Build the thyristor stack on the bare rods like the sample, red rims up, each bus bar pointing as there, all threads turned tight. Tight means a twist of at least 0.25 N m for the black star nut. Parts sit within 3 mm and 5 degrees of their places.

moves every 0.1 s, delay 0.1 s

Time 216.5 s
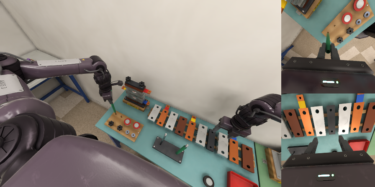C550 R612653299500600500588500452065e619546234 L450647352501600500520500402015e395552309

L530469478
L535468474
L537469472
L538470472e523479519
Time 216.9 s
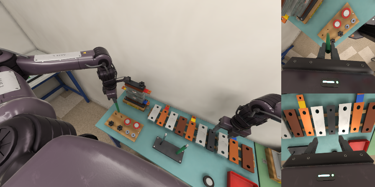C550 R612653299500600500588500452065e619546235 L462634343500600500520500402015e397549312

L538471471e528469519
L538471471e531461516
L537472471e534458512
L537471472e536462510
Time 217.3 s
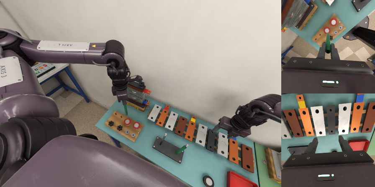C550 R612653299500600500588500452065e619546235 L479621331500600500520500402015e408537319

L538472471e538464507
L539473471e540467504
L539473471e541468500
L539473471e541468496
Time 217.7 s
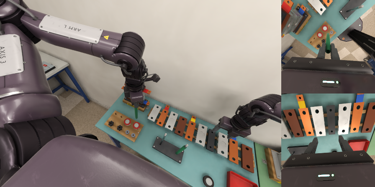C550 R611653299500600500588500452065e619546235 L495609319500600500520500402015e424520322

L539475471e541473494
L539476471
L540478470
L539483471
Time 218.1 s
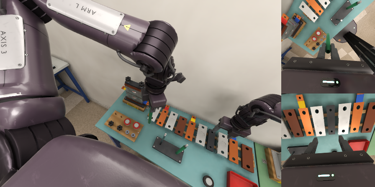C550 R611653299500600500588500452065e619546235 L513598306500600500520500402015e442508319

L533495475
L524506481
L513515489
L503518496
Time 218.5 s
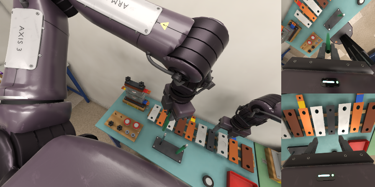C550 R611653299500600500588500452065e618546235 L528595296500600500520500402015e458505318

L498511500e505503502
L497503500
hold
hold
